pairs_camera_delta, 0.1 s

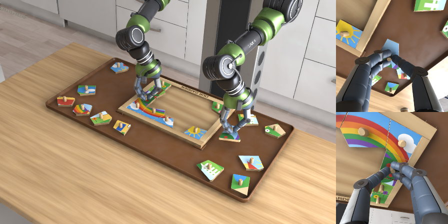R -80 -62 1587, -11 78 61, -99 -14 1, 0, tips 0 -11 145, 12 6 147, -12 6 147. L 210 50 1403, -4 79 61, 100 5 0, 0, tips 0 8 146, 12 -10 147, -12 -9 147. Base. Camera 963, 4 -79 -61

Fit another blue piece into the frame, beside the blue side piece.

R: position x=+0 y=+0 z=+0 grip=+12 thumb thumb_x=+0 thumb_y=-6 thumb_z=+0 index index_x=+0 index_y=+10 index_z=+0 middle middle_x=+0 middle_y=+10 middle_z=+0 | L: position x=-29 y=-14 z=+16 rotation rx=-0.4 ry=+10.3 rz=+7.9 thumb thumb_x=+0 thumb_y=-4 thumb_z=-1 index index_x=+0 index_y=+3 index_z=-1 middle middle_x=+0 middle_y=+3 middle_z=-1
